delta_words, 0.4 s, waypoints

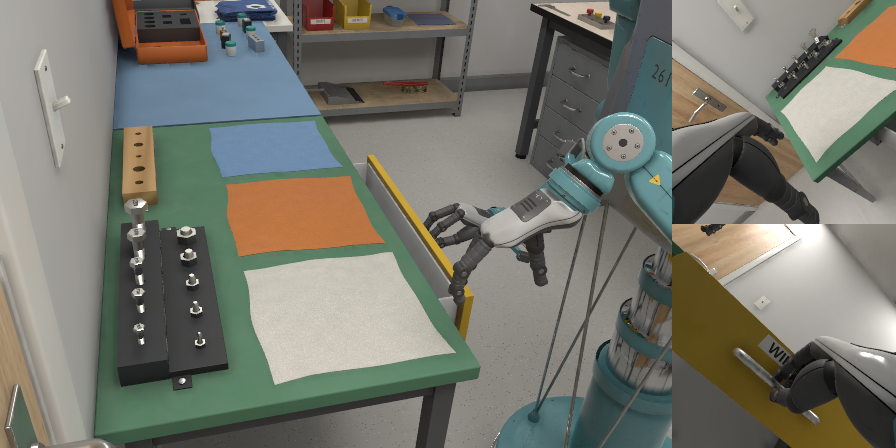R 219 709 1077, -84 50 -22, -48 -87 -13, 5, tips 16 38 124, 23 57 126, 3 58 125. L 226 488 646, 0 100 0, 97 0 25, 96, tips 15 12 123, 21 -106 124, 4 -106 125. Base. Camera 1430, 2 53 85, 100 -4 0

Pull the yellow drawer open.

R right 13 away 2 tipaway 0 close 5t504530486i497476489m501489495 L right 0 B500500500
